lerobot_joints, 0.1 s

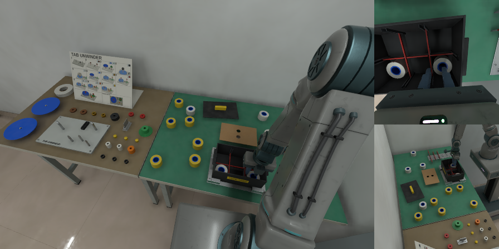R joints 11 26 0 143 3 11 -11, 359 -60 879, 1 1 -100, -6 -100 -1, 27. Torso joints 563. Base. Camera 0 163 1570, 64 11 -76, 17 -99 0
{"j1.pos": 11.3, "j2.pos": 25.8, "j3.pos": -0.4, "j4.pos": 143.2, "j5.pos": 3.4, "j6.pos": 10.8, "j7.pos": -11.4, "grip.pos": 24, "t1.pos": 562.9, "forward.pos": 0.0, "left.pos": 0.0, "turn_left.pos": 0.0}

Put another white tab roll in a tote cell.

{"j1.pos": 10.6, "j2.pos": 18.8, "j3.pos": -1.5, "j4.pos": 141.2, "j5.pos": 2.7, "j6.pos": 19.9, "j7.pos": -11.0, "grip.pos": 24, "t1.pos": 563.0, "forward.pos": -0.1, "left.pos": 0.0, "turn_left.pos": 0.0}
